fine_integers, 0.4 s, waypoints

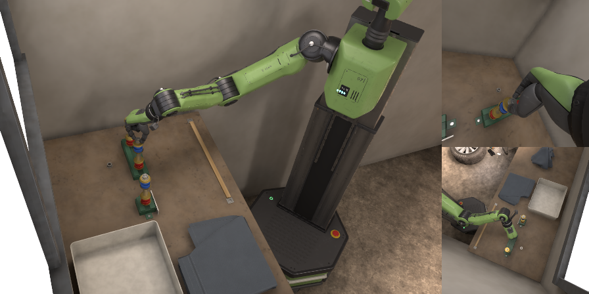R 541 -545 983, 0 2 -100, 15 -99 -2, 8, tips 16 31 124, 15 63 126, 7 46 69, -10 42 62. Base. Camera 1356 154 2109, -62 -29 -73, -53 84 11
54071,-54529,98296,-31094,-2360,27,849,1638,3072,12444,1536,6291,12572,656,4552,6942,-1031,4196,6169,0,0,0

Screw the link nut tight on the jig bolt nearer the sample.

54076,-54530,98292,-31088,-2354,26,376,106,3504,12423,2986,5819,12525,653,4542,6941,-1030,4192,6088,0,0,1
